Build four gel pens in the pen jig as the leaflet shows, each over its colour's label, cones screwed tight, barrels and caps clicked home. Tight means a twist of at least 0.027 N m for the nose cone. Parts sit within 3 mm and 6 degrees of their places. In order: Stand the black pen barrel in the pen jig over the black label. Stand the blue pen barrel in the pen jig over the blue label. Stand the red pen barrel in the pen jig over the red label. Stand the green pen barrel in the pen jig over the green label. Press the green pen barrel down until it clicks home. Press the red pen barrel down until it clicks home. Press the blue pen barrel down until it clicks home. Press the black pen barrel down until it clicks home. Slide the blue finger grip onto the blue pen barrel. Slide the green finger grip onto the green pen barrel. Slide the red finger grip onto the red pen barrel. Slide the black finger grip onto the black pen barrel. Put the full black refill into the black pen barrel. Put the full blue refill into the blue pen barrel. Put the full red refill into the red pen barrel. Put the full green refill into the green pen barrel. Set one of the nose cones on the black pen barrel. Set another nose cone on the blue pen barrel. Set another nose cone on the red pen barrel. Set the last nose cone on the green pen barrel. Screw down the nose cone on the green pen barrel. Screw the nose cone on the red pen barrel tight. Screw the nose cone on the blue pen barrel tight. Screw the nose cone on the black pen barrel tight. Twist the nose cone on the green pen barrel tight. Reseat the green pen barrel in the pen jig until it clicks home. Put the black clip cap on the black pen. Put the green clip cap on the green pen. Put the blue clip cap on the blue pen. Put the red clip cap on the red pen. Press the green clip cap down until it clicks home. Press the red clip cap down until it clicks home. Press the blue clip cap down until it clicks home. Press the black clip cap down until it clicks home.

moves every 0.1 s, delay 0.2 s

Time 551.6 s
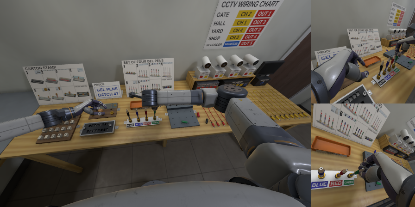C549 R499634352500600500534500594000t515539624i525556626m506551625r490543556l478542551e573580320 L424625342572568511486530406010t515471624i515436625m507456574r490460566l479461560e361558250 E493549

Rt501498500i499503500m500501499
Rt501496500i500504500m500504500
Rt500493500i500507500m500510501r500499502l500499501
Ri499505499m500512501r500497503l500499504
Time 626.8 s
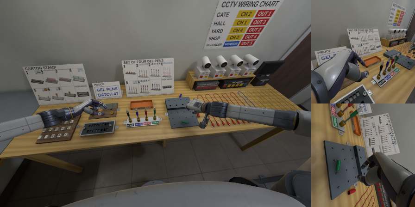C549 R562645353518591538421490561011t515528624i516565625m506543574r490540566l479539560e632567275 L424625342572568511486530406010t515471624i515436625m507456574r490460566l479461560e361558250 E493549

R548516488507491490500
R542515489506492492500
R533512491504494494500
R520507494502496496500
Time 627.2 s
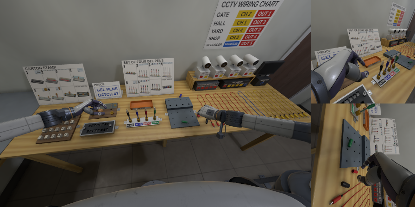C549 R585652348524583551412497547014t515526625i515567626m506544574r490540566l479539559e637564261 L424625342572568511486530406010t515471624i515436625m507456574r490460566l479461560e361558250 E493549

R510503498
R501501500500500499500
hold
R499500500
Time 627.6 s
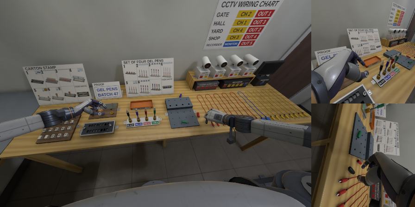C549 R592654346526580554410500543014t515526625i515567626m506543574r490540566l479539559e638563258 L424625342572568511486530406010t515471624i515436625m507456574r490460566l479461560e361558250 E493549

hold
hold
hold
R500510500
R500520500501500500500
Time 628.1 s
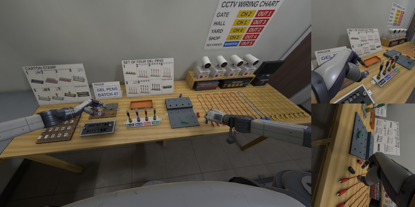C549 R592654346526580554410500543014t515526625i515567626m506543574r490540566l479539559e638563258 L424625342572568511486530406010t515471624i515436625m507456574r490460566l479461560e361558250 E493549

R499524500
R500520500
R500515500
R500511499
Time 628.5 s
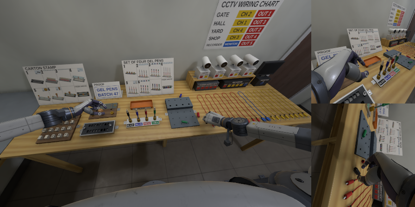C549 R592662346526580555410500543014t515526625i515567626m506543574r490540566l479539559e637567260 L424625342572568511486530406010t515471624i515436625m507456574r490460566l479461560e361558249 E493549

R500506500
hold
R500501500
hold
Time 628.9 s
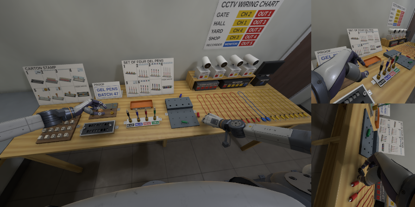C549 R592665346526579555410500543014t515526625i515567626m506543574r490540566l479539559e636570261 L424625342572568511486530406010t515471624i515436625m507456574r490460566l479461560e361558250 E493549

hold
Rt500506500i500494500
Ri501494500
Rt501507500i501493500
Rt501506500i501493500
Rt500505500i501493500
Rt500501499i501496499
